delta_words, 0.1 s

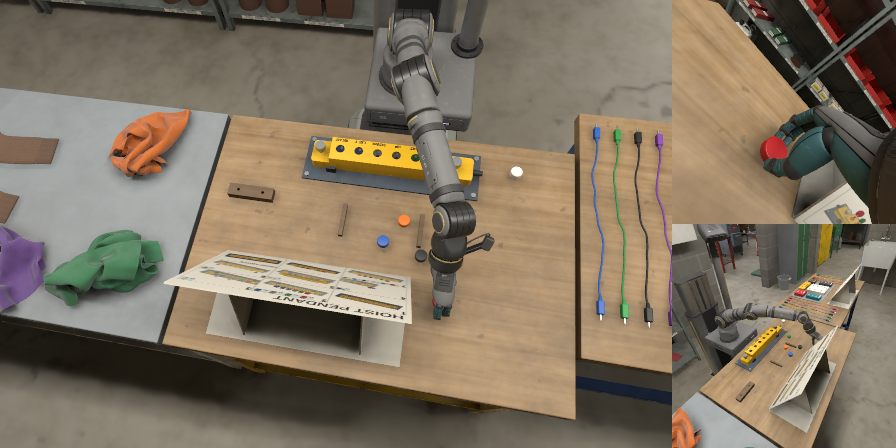R 154 1011 237, 0 100 1, -18 1 -98, 27, tips 13 18 104, 21 58 105, 6 57 105. Base. Camera 1035, -6 92 38, 100 7 0

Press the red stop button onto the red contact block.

R up 42 away 7 cw 1 close 15t502523493i498487497m499488496 B500500500
